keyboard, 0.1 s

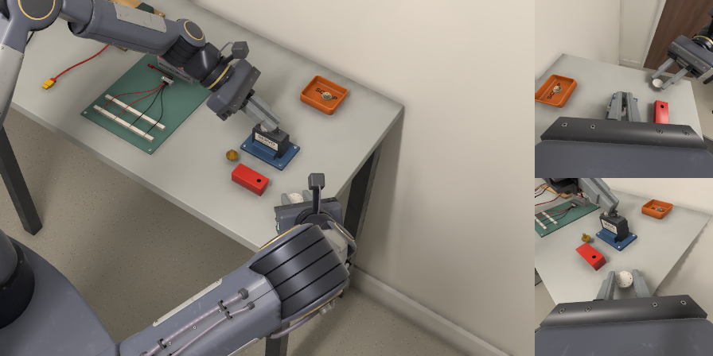R 84 1150 802, -18 55 82, 98 0 21, 30. L 37 1090 938, 75 58 -33, -40 0 -91, 7. Camera 1174, 2 80 59, 100 -3 0

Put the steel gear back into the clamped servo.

R> x30 L> f1 z13
